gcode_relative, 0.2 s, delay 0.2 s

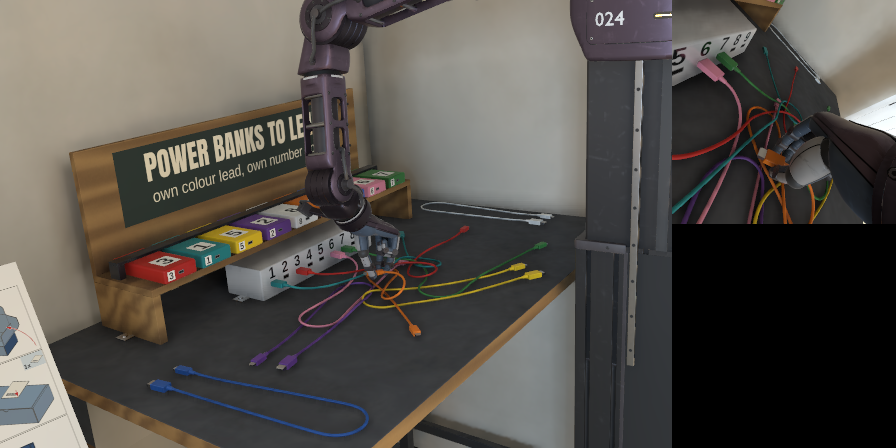R 67 -440 873, 1 7 -100, -99 17 0, 11, tips 11 27 105, 21 50 106, 5 51 105, -9 34 48, -18 34 43. Base. Camera 1058 238 1322, -76 -58 -29, -59 81 -9

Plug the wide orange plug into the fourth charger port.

G91 G1 X-5.1 Y14.6 Z6.4 A-0.8 B0.3 C-7.5 S0.0
M100 (little) -0.4 1.0 0.1
